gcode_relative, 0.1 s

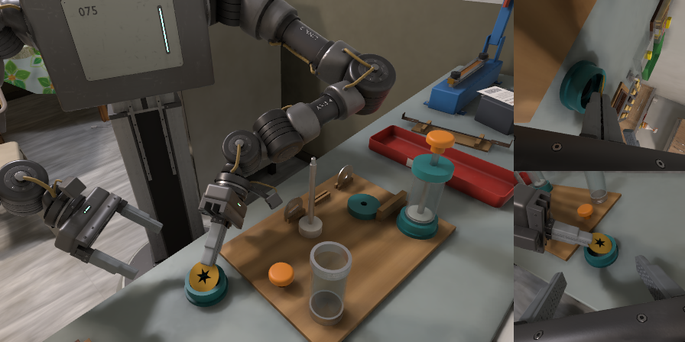R 512 -60 90, 42 73 -54, 87 -50 0, 92. L 544 42 51, 65 -55 -53, 40 -34 85, 1. Camera 988 -2 544, -78 25 -58, 34 94 -5

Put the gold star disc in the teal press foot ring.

T2 G91 G1 X-0.1 Y0.3 Z-2.3 A0.0 B0.0 C0.0 S0.1
